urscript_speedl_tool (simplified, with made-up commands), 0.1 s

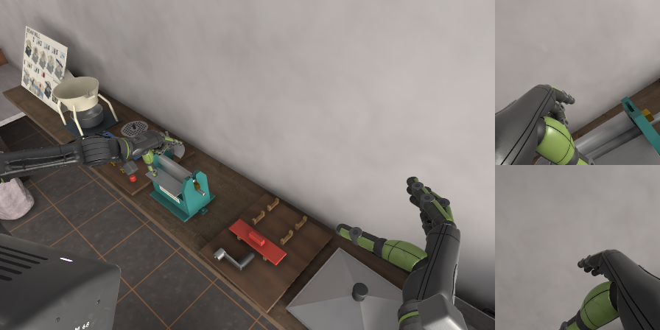R 166 349 280, -40 19 90, 87 -22 44, 96, tips 15 -12 123, 21 106 124, 4 106 125, -13 107 122, -28 104 102. L -262 648 729, 28 91 30, -60 41 -69, 72, tips 15 12 123, 15 -106 124, 6 -43 75, -10 -40 66, -21 -39 60. Camera 837, -2 68 73, 100 3 0

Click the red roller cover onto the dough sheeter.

right: speedl(in_tool([0.000, 0.000, 0.000, 0.00, 0.00, 0.00]), a=5)
right: rq_move(0)
right: set_thumb([0.000, 0.000, 0.000])
right: set_index([0.000, 0.000, 0.000])
right: set_middle([0.000, 0.000, 0.000])
right: set_ring([0.000, 0.000, 0.000])
right: set_little([0.000, 0.000, 0.000])
left: speedl(in_tool([0.137, -0.025, -0.016, -0.18, 0.23, -0.01]), a=5)
left: rq_move(96)
left: set_thumb([-0.001, -0.163, 0.022])
left: set_index([0.001, 0.120, 0.017])
left: set_middle([0.000, 0.000, 0.000])
left: set_ring([0.000, 0.000, 0.000])
left: set_little([0.000, 0.000, 0.000])
